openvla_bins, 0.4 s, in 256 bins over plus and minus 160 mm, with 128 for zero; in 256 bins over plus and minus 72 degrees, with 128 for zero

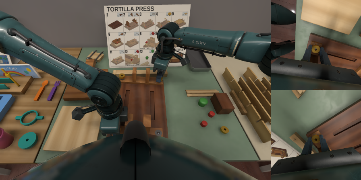R 112 -59 613, 0 63 77, -40 71 -58, 25. L -66 130 457, 1 63 77, 0 -77 63, 27. Base. Head 0 51. Camera 504, 0 -63 -78

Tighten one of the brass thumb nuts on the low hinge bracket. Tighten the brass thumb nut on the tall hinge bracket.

128 128 128 128 93 85 93 128 128 128 128 92 85 97 128 128 128 128 128
